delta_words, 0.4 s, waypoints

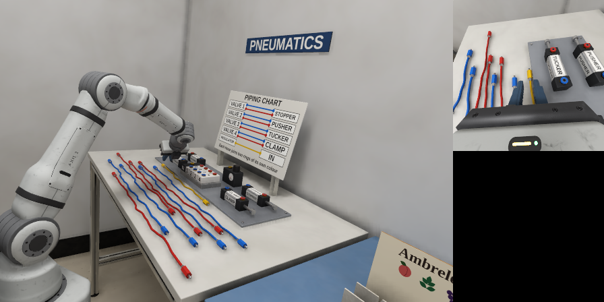R -219 358 1228, -37 66 65, 86 -1 51, 20. Base. Camera 1240, 3 24 97, 99 -11 0

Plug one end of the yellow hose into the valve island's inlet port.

R down 4 tipaway 0 B500500500
